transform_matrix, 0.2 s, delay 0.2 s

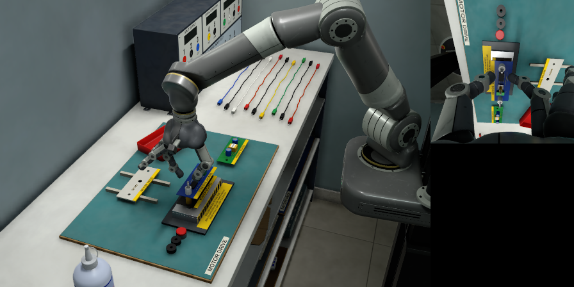R 581 184 174, 0 0 -100, 100 -10 0, 26, tips 0 -27 175, 30 124 158, 0 22 178, -30 123 158. Base. Camera 207 1214 992, 23 -80 -55, -96 -27 -1
matrix: 0.095 0.995 0.002 0.581 0.995 -0.095 -0.002 0.184 -0.001 0.003 -1.000 0.174; gripper: 0.026; thumb: 0.000 -0.027 0.175; index: 0.030 0.124 0.158; middle: 0.000 0.022 0.178; ring: -0.030 0.123 0.158
base: 0.000 0.000 0.000

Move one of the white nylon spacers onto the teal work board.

matrix: 0.104 0.995 0.000 0.581 0.995 -0.104 -0.001 0.185 -0.001 0.000 -1.000 0.167; gripper: 0.027; thumb: 0.000 -0.027 0.176; index: 0.030 0.124 0.157; middle: 0.000 0.024 0.178; ring: -0.030 0.124 0.157
